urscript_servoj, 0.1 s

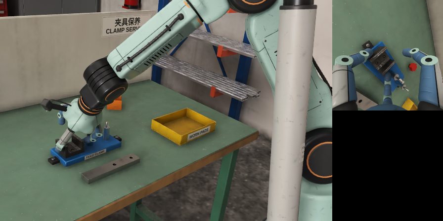R joints -46 19 109 -67 33 155, 448 339 62, 58 4 -81, 46 -84 29, 77, tips 0 -46 147, 40 23 147, -40 24 147. Torso joints 145. Base. Camera -306 719 536, 66 -63 -42, -65 -75 11
servoj([-0.8113, 0.3299, 1.8987, -1.1733, 0.5790, 2.7126])
rq_move(117)
set_thumb([0.000, -0.046, 0.147])
set_index([0.040, 0.023, 0.147])
set_middle([-0.040, 0.024, 0.147])
set_torso([0.145])
set_base([0.000, 0.000, 0.0000])

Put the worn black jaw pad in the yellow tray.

servoj([-0.8090, 0.3399, 1.9034, -1.1949, 0.5710, 2.7357])
rq_move(149)
set_thumb([0.000, -0.034, 0.147])
set_index([0.030, 0.017, 0.147])
set_middle([-0.030, 0.018, 0.147])
